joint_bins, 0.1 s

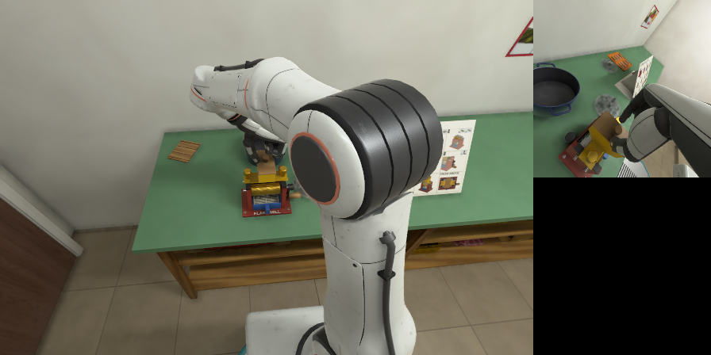R joints -25 15 98 -65 92 86, 587 100 233, 0 0 -100, 24 -97 0, 22, tips 21 36 176, 22 96 178, 9 62 96, -14 58 85, -31 57 77. Torso joints 502. Base. Head -5 48. Camera 20 150 767, 67 -6 -74, -9 -100 0

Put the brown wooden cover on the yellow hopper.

128 128 127 128 129 127 43 128 128 128 128 128 128 128 128 131 128 128 128 128 128 130 128 128 128 128 128 128
